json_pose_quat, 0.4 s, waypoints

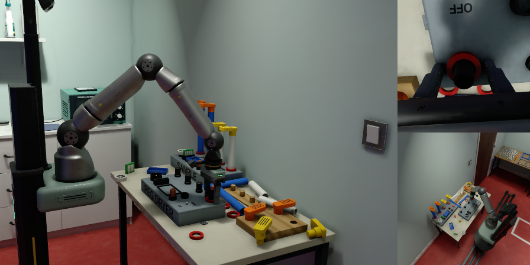R 498 -257 74, -1 0 -100, 0 100 0, 61. Base. Camera -244 -1531 662, 46 86 -22, 88 -47 2
{"arm": {"position": [0.498, -0.257, 0.074], "rotation": [0.004, 0.000, -1.000, -0.001], "gripper": 0.061}, "base": [0.000, 0.000, 0.000]}

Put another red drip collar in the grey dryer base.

{"arm": {"position": [0.522, -0.272, 0.098], "rotation": [0.003, 0.000, -1.000, -0.001], "gripper": 0.070}}
